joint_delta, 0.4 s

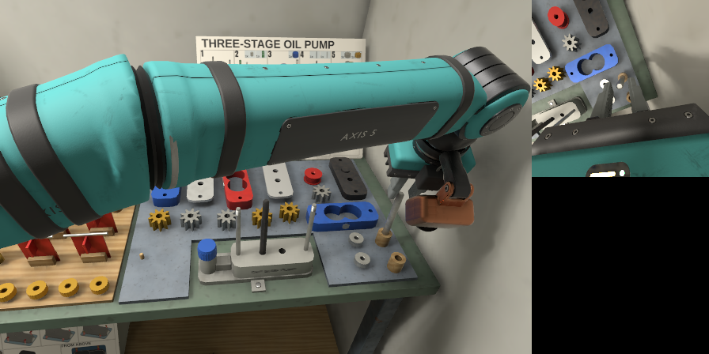R joints 19 16 79 16 77 117, 831 -197 136, 23 21 -95, 67 -74 0, 26. Camera 337 -333 512, 57 53 -63, 71 -70 5

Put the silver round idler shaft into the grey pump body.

R500500523503479486500
